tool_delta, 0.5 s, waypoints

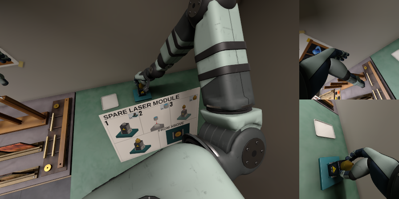R -49 575 419, 1 100 -2, -80 2 60, 36, tips 13 15 104, 20 64 106, 6 64 105, -8 34 55. L -412 259 245, 0 100 0, 48 0 -88, 81, tips 13 10 103, 18 -89 104, 3 -89 105, -11 -90 102. Base. Head -29 60. Camera 685, 0 87 49, 100 0 0

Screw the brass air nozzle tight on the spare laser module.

R498502499499500369501t501499500i500500500m500501500r500500500 L500500500500500500500 B500500500
